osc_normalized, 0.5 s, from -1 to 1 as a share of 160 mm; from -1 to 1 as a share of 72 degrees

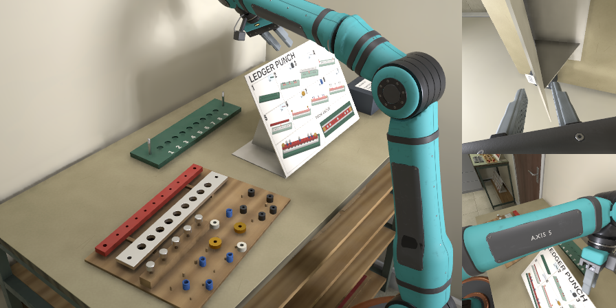R 663 -223 288, -40 -52 -76, 88 2 -47, 34. Base. Camera -144 1001 878, 53 -65 -55, -78 -63 0

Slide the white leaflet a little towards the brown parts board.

[-0.007, 0.000, 0.005, -0.007, 0.005, 0.006, 0.38, 0.000, 0.000, 0.000]
